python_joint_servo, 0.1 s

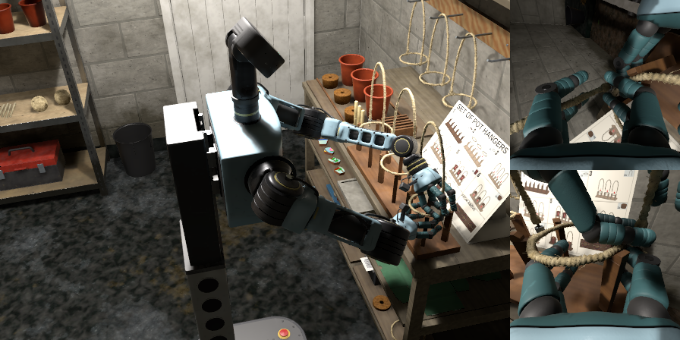R joints 63 16 -123 79 -40 -67 -139, 577 -13 847, 95 29 -8, 30 -95 4, 60, tips 19 -44 134, 19 32 135, -19 35 134, -19 -35 135. L joints 51 17 -59 70 81 -45 -40, 592 -63 910, 28 -76 -59, -21 55 -81, 21, tips 19 20 131, 19 -17 131, -19 -17 131, -19 20 132. Torso joints 721. Base. Camera -97 -1105 1931, 11 80 -59, 98 -19 -7
right.servo_j([1.103, 0.285, -2.140, 1.385, -0.693, -1.167, -2.433])
right.gripper.move(0.060)
right.move_thumb(0.019, -0.044, 0.134)
right.move_index(0.019, 0.032, 0.135)
right.move_middle(-0.019, 0.035, 0.134)
right.move_ring(-0.019, -0.035, 0.135)
left.servo_j([0.891, 0.299, -1.030, 1.225, 1.419, -0.787, -0.704])
left.gripper.move(0.021)
left.move_thumb(0.019, 0.020, 0.131)
left.move_index(0.019, -0.017, 0.131)
left.move_middle(-0.019, -0.017, 0.131)
left.move_ring(-0.019, 0.020, 0.132)
torso.move(0.721)
base.move(0.000, 0.000, 0.000)

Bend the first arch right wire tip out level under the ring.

right.servo_j([1.104, 0.288, -2.133, 1.396, -0.687, -1.171, -2.434])
right.gripper.move(0.079)
right.move_thumb(0.019, -0.050, 0.131)
right.move_index(0.019, 0.051, 0.131)
right.move_middle(-0.019, 0.049, 0.131)
right.move_ring(-0.019, -0.048, 0.131)
left.servo_j([0.881, 0.304, -1.029, 1.228, 1.421, -0.782, -0.712])
left.gripper.move(0.000)
left.move_thumb(0.019, 0.006, 0.125)
left.move_index(0.019, 0.004, 0.122)
left.move_middle(-0.019, 0.004, 0.121)
left.move_ring(-0.019, -0.004, 0.121)
base.move(0.000, 0.000, 0.001)
